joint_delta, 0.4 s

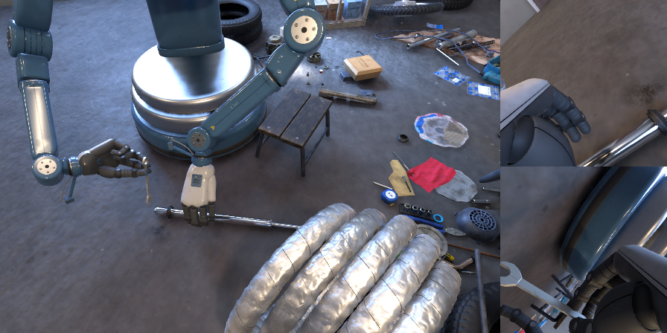R joints 6 33 -26 68 106 -91 144, 473 -200 203, 29 94 -17, -93 24 -28, 6, tips 22 52 176, 35 79 178, 8 79 178, -14 61 79, -31 59 72. L joints 43 16 -106 73 1 -47 92, 583 -41 67, -1 1 -100, -96 29 1, 54, tips 22 -28 177, 29 -104 178, 6 -101 178, -17 -101 172, -39 -104 155. Torso joints 22. Camera 1190 78 1002, -64 8 -77, 15 99 -3

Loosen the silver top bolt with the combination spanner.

R500500500500500500500494t503528489i496485494m499489495r500500500l501500500 L498500501499494501504486t499494500i500509500m500508500r500508500l500508500
